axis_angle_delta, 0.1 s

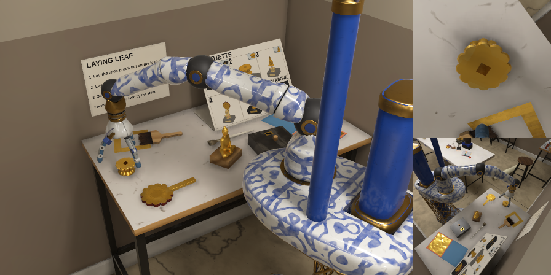R 649 233 878, -1 -1 -100, 100 -3 -1, 142, tips 0 -82 146, 71 41 147, -71 41 147. Base. Camera -441 933 1763, 58 -60 -55, -73 -69 -3

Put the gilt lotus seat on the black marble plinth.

position: 0.0 -0.1 -0.4; rotation: 0.86 -0.52 -0.01 0.2; gripper: 12.4; thumb: 0.0 1.4 0.0; index: -1.0 -0.6 0.0; middle: 1.0 -0.6 0.0
base: 0.0 0.0 0.0
